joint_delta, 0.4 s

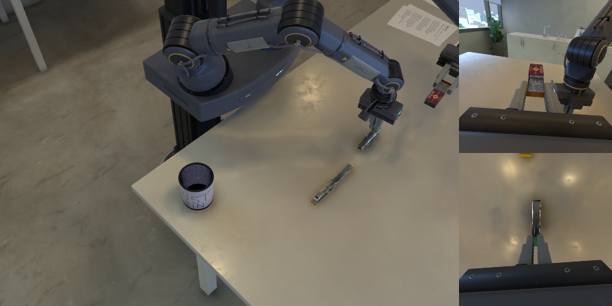R joints -29 71 5 70 -20 47 128, 501 130 821, -1 15 -99, -99 -12 -1, 6. L joints 31 60 16 55 44 87 63, 610 219 998, 9 -98 -18, -100 -10 1, 29. Torso joints 521. Base. Camera 864 -846 1923, -43 43 -79, 71 70 0

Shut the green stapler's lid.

R507508549459385620211528 L500501500500500500500494 B500500500
